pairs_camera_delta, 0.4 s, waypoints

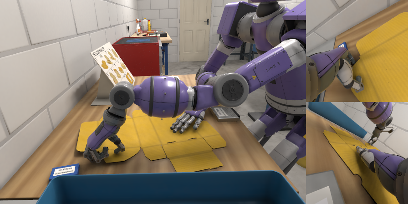R 162 129 826, -16 97 19, -71 1 -70, 30, tips 55 104 74, 27 144 96, 5 154 102, -18 145 98. L -141 178 636, 22 87 44, 93 -33 19, 29, tips 17 -17 107, 16 -77 107, 6 -44 75, -10 -40 66. Base. Camera 1210, -4 -92 -39

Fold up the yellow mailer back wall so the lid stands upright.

R: position x=+2 y=+12 z=+10 rotation rx=+3.6 ry=+1.4 rz=-4.0 grip=-15 thumb thumb_x=-1 thumb_y=+0 thumb_z=+0 index index_x=+0 index_y=-1 index_z=+0 middle middle_x=+2 middle_y=-25 middle_z=+20 ring ring_x=-2 ring_y=-4 ring_z=+4 | L: position x=+20 y=-3 z=+4 rotation rx=+0.0 ry=+0.3 rz=-0.6 thumb thumb_x=-1 thumb_y=+0 thumb_z=+1 index index_x=+0 index_y=+0 index_z=+0 middle middle_x=+0 middle_y=+0 middle_z=+0 ring ring_x=+0 ring_y=+0 ring_z=+0 | base forward=-1 left=+0 turn_left=+0.0
